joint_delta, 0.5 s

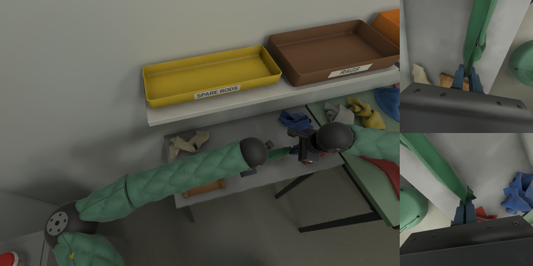R joints 82 55 -76 128 76 -90 4, 661 -199 74, 27 6 -96, 89 -41 22, 2. L joints 88 36 -83 122 77 -90 -3, 661 21 73, 25 -7 -97, -97 -3 -25, 13. Torso joints 454. Base. Camera 417 211 748, 52 -9 -85, -21 -98 -3

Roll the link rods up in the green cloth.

R500500500500500500499499 L500500500500500500500494 B500500500
